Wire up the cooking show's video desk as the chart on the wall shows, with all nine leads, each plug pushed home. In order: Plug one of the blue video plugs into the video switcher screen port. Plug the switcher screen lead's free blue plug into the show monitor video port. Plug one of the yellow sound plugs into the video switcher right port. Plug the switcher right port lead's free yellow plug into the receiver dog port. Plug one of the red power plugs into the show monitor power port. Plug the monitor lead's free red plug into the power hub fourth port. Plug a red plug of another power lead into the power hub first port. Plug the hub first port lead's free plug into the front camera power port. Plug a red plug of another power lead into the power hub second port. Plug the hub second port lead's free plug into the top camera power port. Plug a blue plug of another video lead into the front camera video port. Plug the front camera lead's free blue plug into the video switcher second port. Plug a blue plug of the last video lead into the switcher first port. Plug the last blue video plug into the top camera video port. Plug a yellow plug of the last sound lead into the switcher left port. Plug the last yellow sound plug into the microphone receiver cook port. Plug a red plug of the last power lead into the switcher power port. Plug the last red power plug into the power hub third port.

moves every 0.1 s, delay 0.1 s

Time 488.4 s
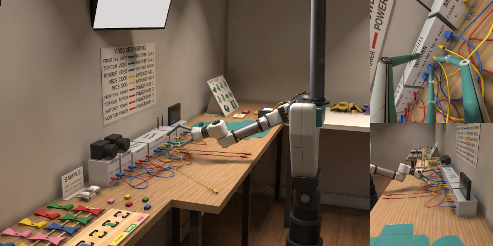C513 R482657843417537542532593482041t500459699i517510699m483510700e630607805

R513486481491518485500
R513485471487526483500
R514482460482535481500e448487499
R516483448478543481500e429489494
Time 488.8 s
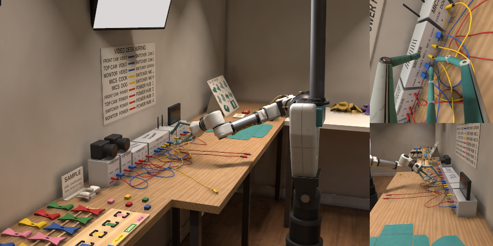C513 R488654839434553553541585465041t500459699i517510699m483510700e626601806

R517483438476549483500e418491488
R518486430476553487500e415497481
R518488426477556491500e420499476
R518492423478558495500e431491476
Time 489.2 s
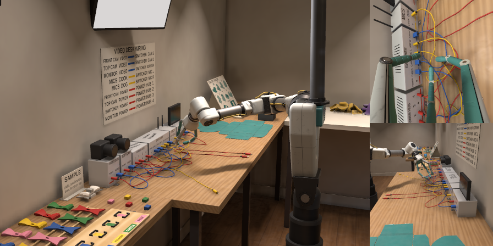C513 R496651823474577558527564428041t500459699i517510699m483510700e603598804

R518495422479559499500e444479479
R518497421481560502500e459468484
R519498421483560505500e472461489
R521500421486561507500e486458494
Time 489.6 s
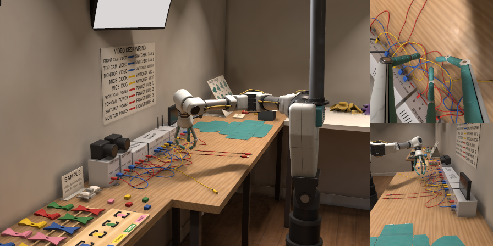C513 R504651797510590542476543413041t500459699i517510699m483510700e583592797

R522502420488561509500e494459497
R523504420490562510500e503470501
R523505419491562511500e510485505
R524507420493562512500e512497506
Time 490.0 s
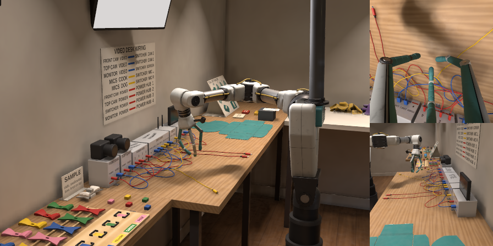C513 R511652770521596519423528443041t500459699i517510699m483510700e579579795

R524508420495562512500e512502506
R524509421498562511500e509507505
R524510422499561510500e503513502
R524512424501561509500
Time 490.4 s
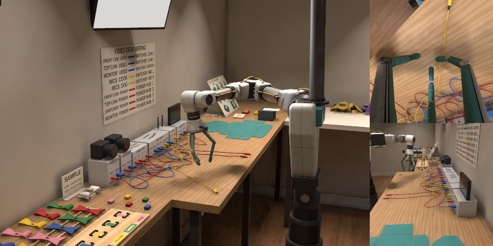C513 R519655744514599501401514504041t500459699i517510699m483510700e582578797

R523513426502561508500
R522517431503558506500
R520520439503553505500
R516522454502541503500
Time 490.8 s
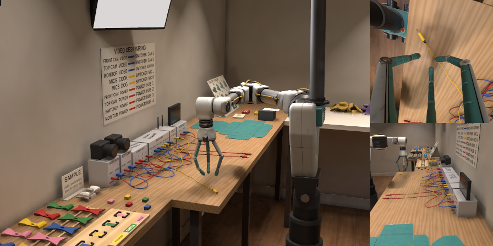C513 R526659720504600498424504565041t500459699i517510699m483510700e578582794

R511521470501528502500
R506516484500515501500
hold
hold
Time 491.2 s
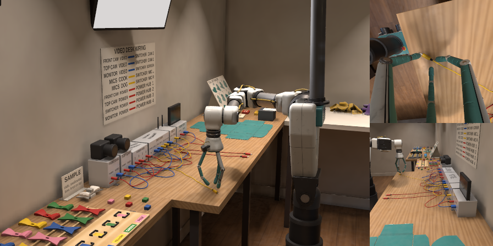C513 R529666708501600499454501589041t500459699i517510699m483510700e571587790

R501500498500501500500
hold
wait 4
R500500499
R500501500
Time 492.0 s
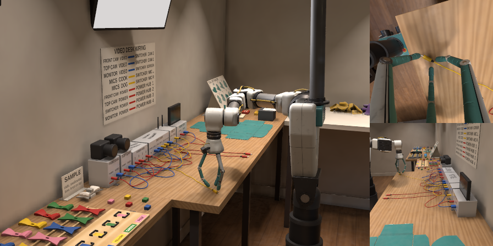C513 R530667708500600499456501590041t500459699i517510699m483510700e571588790

hold
R501500499
hold
hold
hold
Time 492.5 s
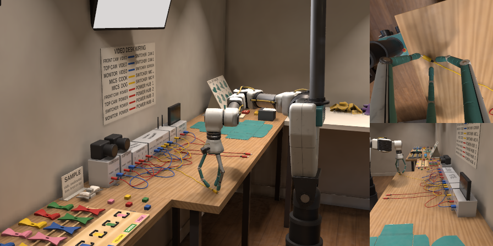C513 R530668708500600499456501590041t500459699i517510699m483510700e571588790

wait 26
R500501500500499500500
R500503502500498500500
R499504503
R500505503500498500500e505499504
R500505501
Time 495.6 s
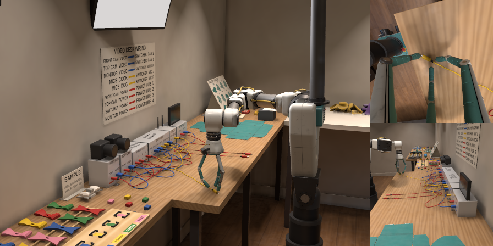C513 R530669709501600499454501589041t500459699i517510699m483510700e571589790

R500506500
R500505498
R501505498
R501503497
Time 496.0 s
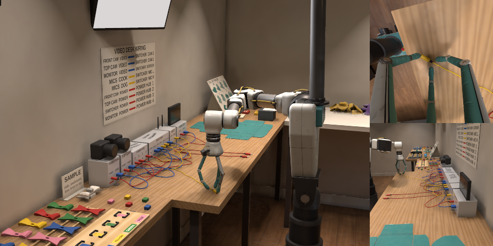C513 R529671709501600499453501589041t500459699i517510699m483510700e571589790

R502503497
Rt500501501
Rt500502501
Rt500502501
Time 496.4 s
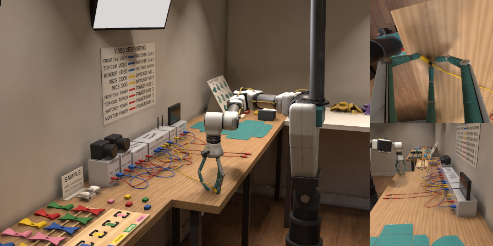C513 R530672709501600499453501589041t500459699i517510699m483510700e571590790

Rt500502501
Rt500502500
hold
Rt500501499
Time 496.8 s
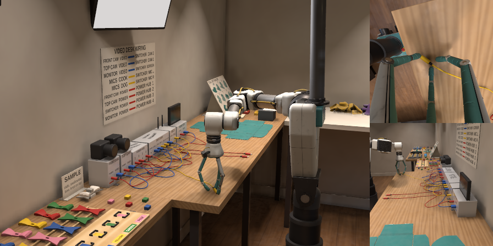C513 R530672708501600498453502588040t500460700i517510699m483510700e571590790

Rt500500498
Rt500498498
Rt500497499i496498501m504498501
Rt500496501
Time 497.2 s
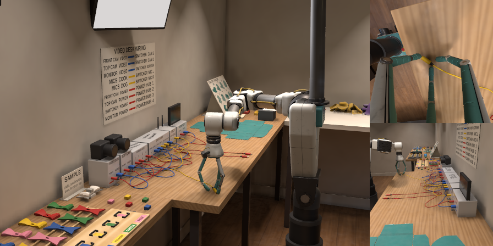C513 R530672709501600499454502589040t500461698i517510699m483510700e571590790

Rt500499502i496498501m505497501
Rt500503502i495497500m506497499
Rt500503502i494496500m507496499
Rt500504501i494496499m506497499
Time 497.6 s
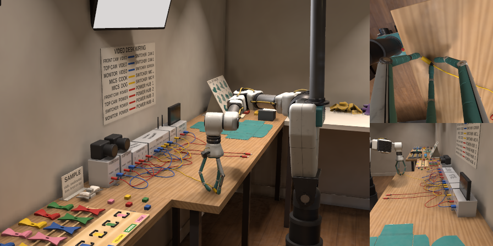C513 R530672709501600499453501589033t500459700i512507700m489506701e571590790

Rt500503500
Rt500502498
Rt500498498i496498499m503498499
Rt500497498i494497499m504497499
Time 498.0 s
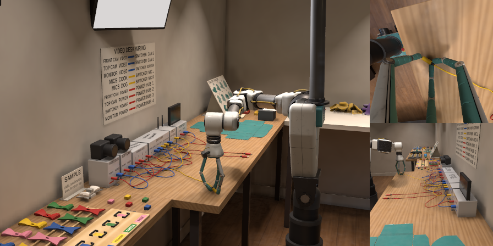C513 R530672709501600499453501588024t500462700i508504700m493504700e571590790

Rt500497499i493496498m504496498
Rt500500501i496498499m503498499
Ri500501500m501500500
Ri501502500m500502500
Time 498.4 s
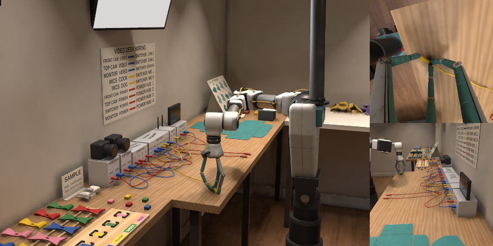C513 R530672709501600499453501589021t500459699i503501699m495501699e571590790

Rt500501500i501502500
R500499499499500500500t500502500
R499499501492498495500
R499499503482497490500
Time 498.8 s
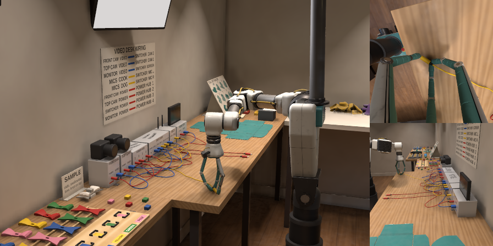C513 R530672709501600498453502588022t500460700i505503699m495503699e571590790

R498499505471495484500
R497500505465495480500t500499500
R496500504462496479500
R497501502464498480500
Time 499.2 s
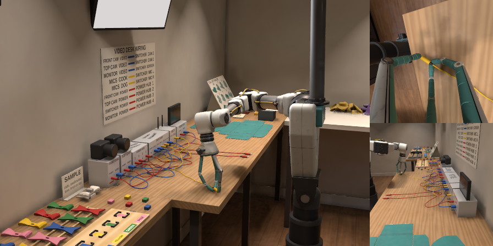C513 R530672708516595474452531582022t500461700i506504700m494503699e579593795

R498500500474500486500
hold
R501498497494500497500
hold
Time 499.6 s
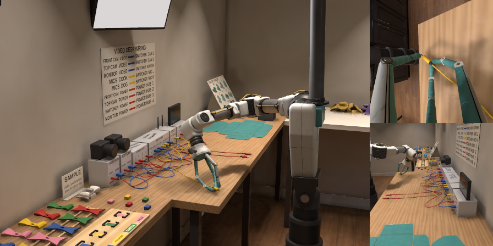C513 R530672708533578446460563566023t500460700i506504700m494503699e583600796

hold
R500500499
hold
hold
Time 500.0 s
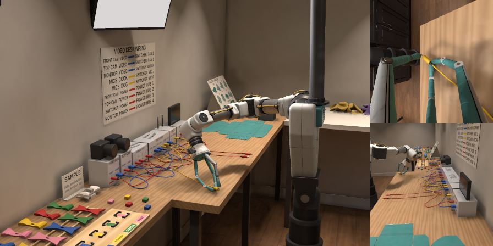C513 R530671707533576445460565565023t500460700i506504700m494503699e582600795

R501499499
Rt500505501
hold
Rt500506501
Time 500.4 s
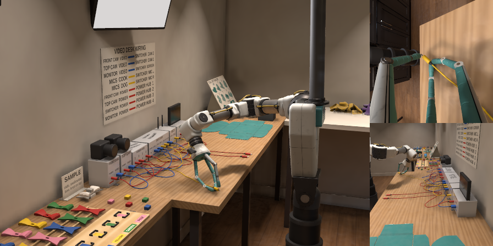C513 R530671707534576445460565565022t500462700i506504700m494503699e582600795

Rt500507500
Rt500507500
Rt500507500
Rt500507500
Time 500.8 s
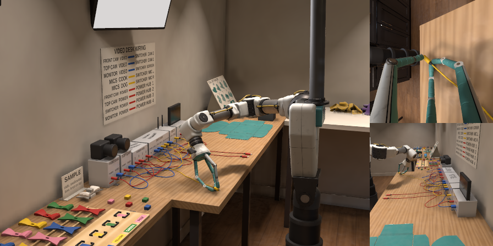C513 R530671707534576445460565565016t500471701i506504700m494503699e582600795

Rt500507500
Rt500508499
Rt500508499i500499500
Rt500509499
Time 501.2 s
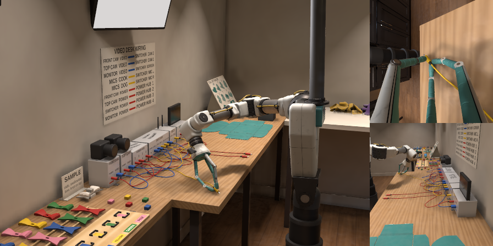C513 R530671707533576445460565565011t500479701i506504700m494504699e583600795

Rt500509498i499497499m501498500
Rt500508498i498495499m501496500
Ri497493498m501494499
R500498499501499500500i497491497m501492498
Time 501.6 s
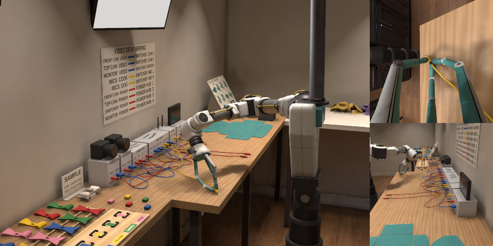C513 R530671707533576445460565565009t500484700i506505700m494505700e583600796

R500490502501495501500i496490497m502491498
R498480506502489501500
R494471517503474503500
R490466528504459504500
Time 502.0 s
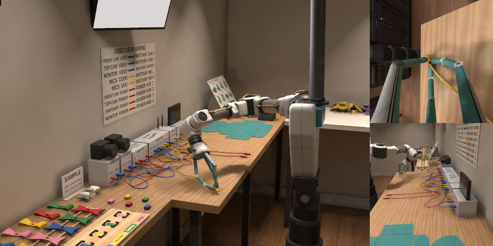C513 R530669708535577447457564564008t500482701i506502699m493502700e581599795

R487467538504447505500e455477473
R487471543504442504500e455464471
R488476546503440503500e461450472
R488479549502439503500e468439473
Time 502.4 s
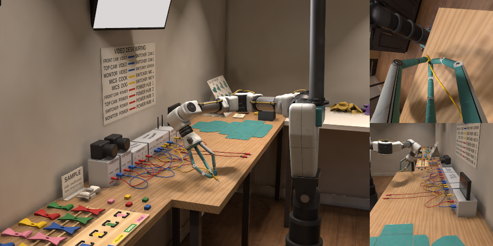C513 R528660721552581472428559536008t500482701i505502699m493501700e569592788

R488482551501439502500e477435475
R489485553501439500500
R491487555501439499500e493438480
R492490557502439498500e502441486
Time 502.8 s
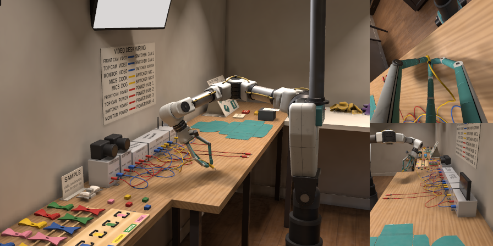C513 R524654740555583511419556483008t500482701i505502699m493501700e560573780

R492489559502439498500e514449498
R494491560503439498500e526473515
R494493561503440498500e538487529
R495495563504440498500e550502541
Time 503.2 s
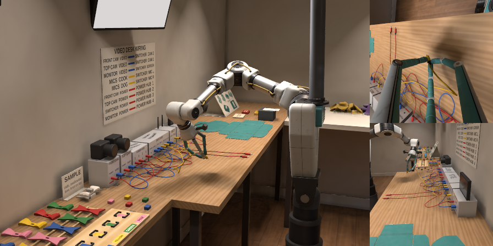C513 R520651761537581545449558437008t500482701i505502699m493501700e563557778

R495495564505440499500
R495496565506439500500e582525556
R495497567507439501500e600547558
R495497568507440502500
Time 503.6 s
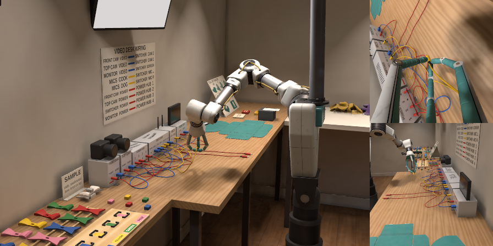C513 R515650784500579561499561421008t500482701i505502699m493501700e582558793

R495497566508444504500
R496496561508449505500
R497496549507459505500
R497496536506470504500
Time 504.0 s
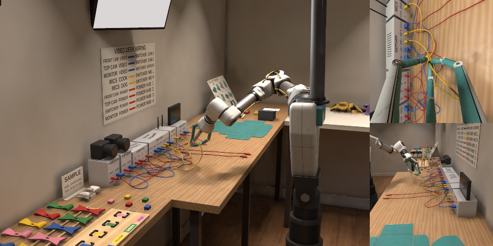C513 R511650805461575554543566439008t500482701i505502699m493501700e617572807

R498496521504482503500
hold
hold
hold
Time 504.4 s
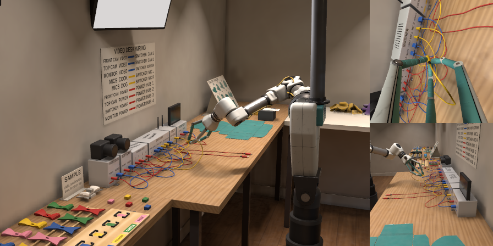C513 R509649814445571544555571455008t500482701i505502699m493501700e634578807

hold
B500499500
B500493500
B500483500
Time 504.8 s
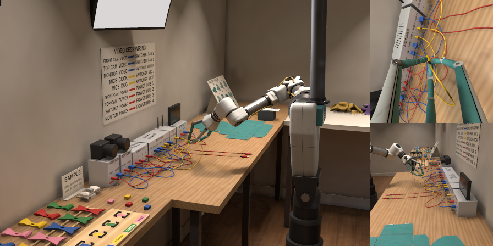C513 R509649814444570544555571456008t500482701i505502699m493501700e634578807

B500470500
B500459500
R503501505 B500450500
B500444499
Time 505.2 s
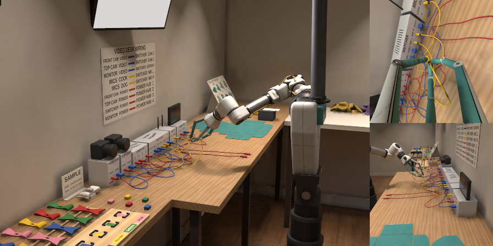C513 R512649823445570545555571456008t500482701i505502699m493501700e639578818

B500441499
B500441500
B500444500
B500449499
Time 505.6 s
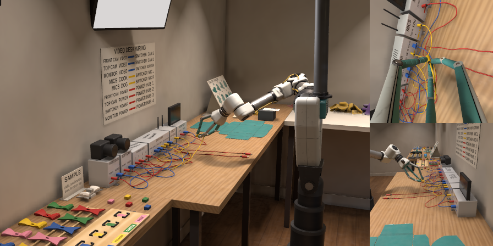C513 R522649849445570544555571456008t500482701i505502699m493501700e648578841

B500456499
B500465500
B500476500
B500488500
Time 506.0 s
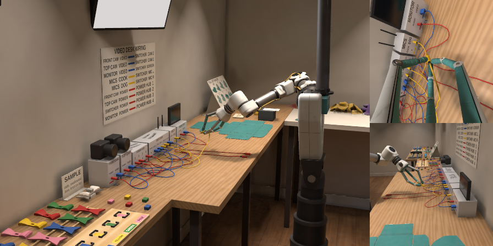C513 R530649867444570544555571456008t500482701i505502699m493501700e655578859

hold
hold
hold
hold
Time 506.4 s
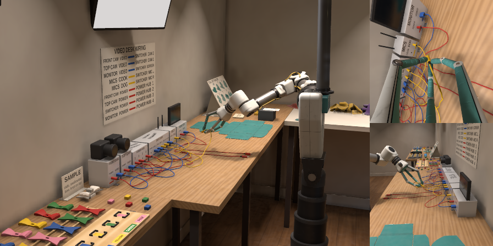C513 R530649869445570544555571456008t500482701i505502699m493501700e655578862

hold
hold
hold
hold
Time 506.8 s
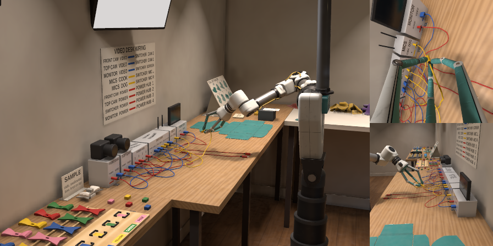C513 R530649869445570545555571456008t500482701i505502699m493501700e656578862

hold
hold
R493500501500497500500
R484502504501493501500
R468507510503487504500
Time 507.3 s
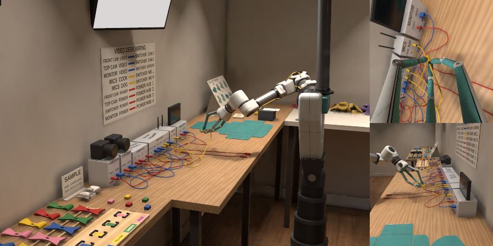C513 R530649869444570544555571456008t500482701i505502699m493501700e656578862

R455513514505482507500
R447520518507481512500e482523501
R446526518509483516500
R453532516509486519500
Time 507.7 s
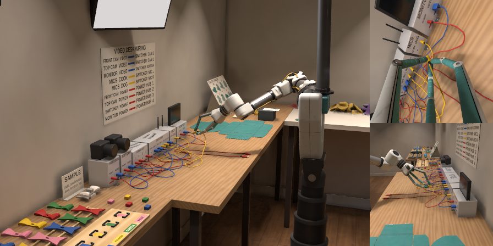C513 R516652873434565537557576468008t500482701i505502699m493501700e651580862

R461534512508489519500
R473533507506492515500
R483527503504496510500
R491517501
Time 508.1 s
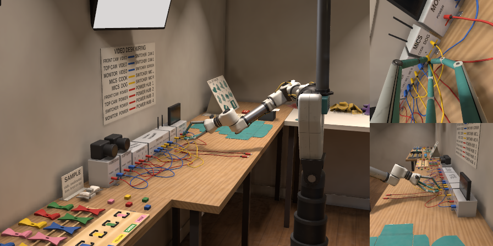C513 R501662878418547533544588482008t500482701i505502699m493501700e644592862

R496507500501499503500
hold
hold
hold
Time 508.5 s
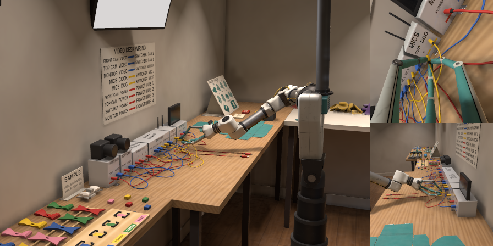C513 R499666879415543532540591485008t500482701i505502699m493501700e642597861

R501497498
R499497500501499502500
R496497503502496506500
R493498505503494508500
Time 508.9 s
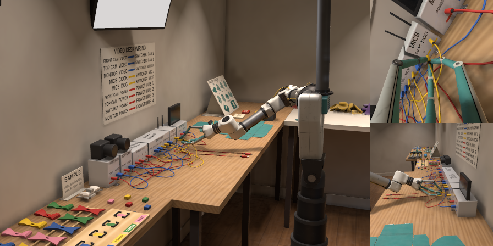C513 R498666879415541532539591486008t500482701i505502699m493501700e642597861

R493500506503494508500
R495501505503495506500
R497500503502496505500
R499499501
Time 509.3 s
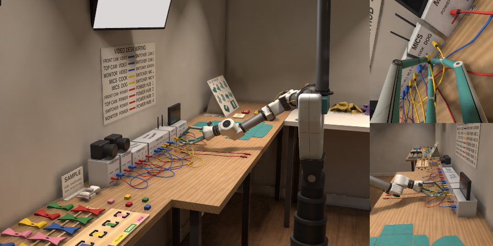C513 R495666881410533527532594491008t500482701i505502699m493501700e643603860

hold
hold
R500497498
hold
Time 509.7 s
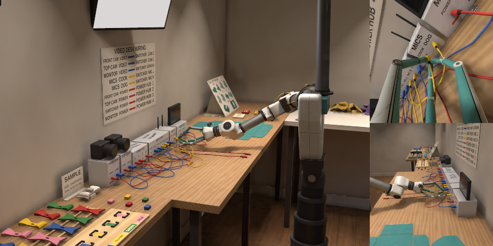C513 R495666882409531526530595492008t500482701i505502699m493501700e643606860

hold
R498498497
R497498497
R495499497
R495499497
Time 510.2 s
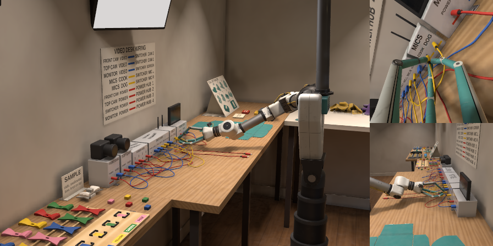C513 R495666882409531526530595492008t500482701i505502699m493501700e643606859

R495499496
R496499496
R497498498
R498497499
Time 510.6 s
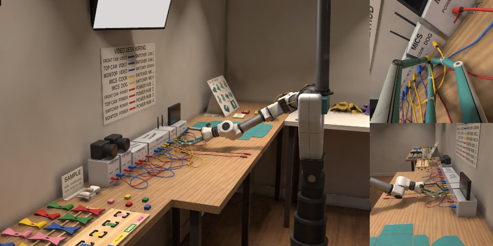C513 R493667881409531526530595492008t500482701i505502699m493501700e641607859

R499496500
R499496499
hold
hold
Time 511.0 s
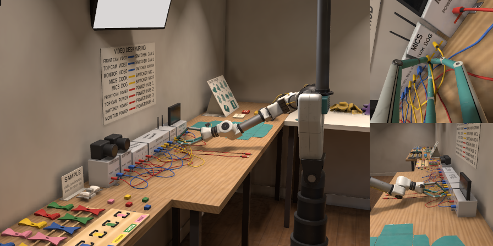C513 R493667882409531526530595492008t500482701i505502699m493501700e641607859

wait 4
R500496497
hold
hold
R500496497
hold
hold
hold
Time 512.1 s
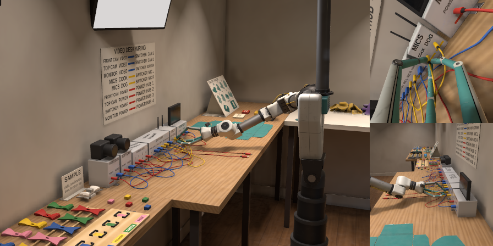C513 R492666882409531526530595492008t500482701i505502699m493501700e641607859

R500498498i501503500m503504499
R500499498i501504501m504506499
R499500498i501504501m505506498
R499499498i499499500m504501498
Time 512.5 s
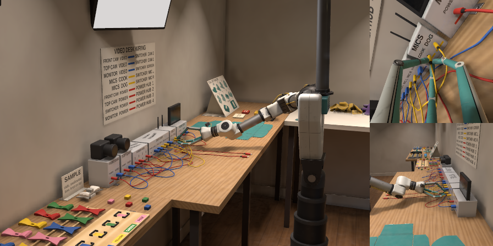C513 R492666882409531526530595492009t500487700i507507700m495507700e641607859

R499499498i497494499m502495498
Ri495490497m500490499
R499497498
Ri498497499m499496501
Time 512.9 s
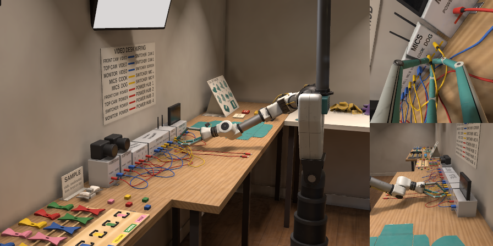C513 R492667882409531526530595492007t500486700i507505700m495505699e640607859

R498496497i498496499m499496502
R497497497i497495498m499495501
R497498498i497493497m501493500
Ri496491497m503493498
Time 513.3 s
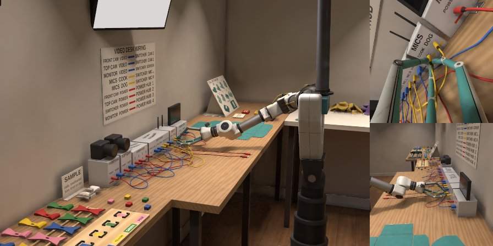C513 R492667882409531526530595492008t500486700i506505700m492504701e640607859

R498498499i496490497m505494497
R498497499
hold
hold
